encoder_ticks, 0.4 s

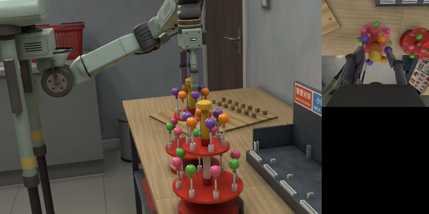R joints 1 110 70 76 74 113 97, 628 -361 274, 0 0 -100, -1 -100 0, 60. Torso joints 621. Base. Camera 358 -1520 544, 14 95 -28, 98 -17 -6
2058,3296,2848,2917,2887,3330,3148,60,621,0,0,2048

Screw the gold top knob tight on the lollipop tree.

2043,3310,2831,2923,2889,3326,3152,60,621,0,0,2048
